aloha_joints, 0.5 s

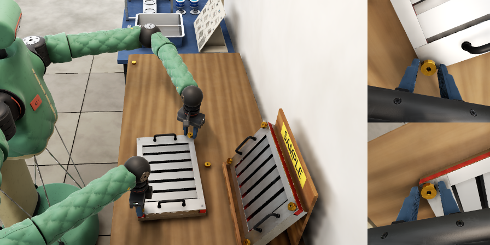R joints 89 78 -89 122 89 -89 48, 612 -446 56, 0 0 -100, 7 100 0, 33. L joints 91 22 -93 93 -89 88 -48, 795 -51 56, 0 0 -100, -88 48 1, 33. Torso joints 581. Base. Camera 746 -1233 1154, 1 75 -66, 100 0 2
[1.593, 0.384, -1.615, 1.617, -1.558, 1.533, -0.835, 0.30, 1.545, 1.362, -1.560, 2.134, 1.552, -1.558, 0.846, 0.30, 0.581, 0.000, 0.000, 0.000]

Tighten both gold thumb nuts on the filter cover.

[1.597, 0.383, -1.623, 1.616, -1.554, 1.524, 0.290, 0.30, 1.575, 1.364, -1.598, 2.135, 1.552, -1.542, -0.280, 0.30, 0.582, 0.000, 0.000, 0.000]
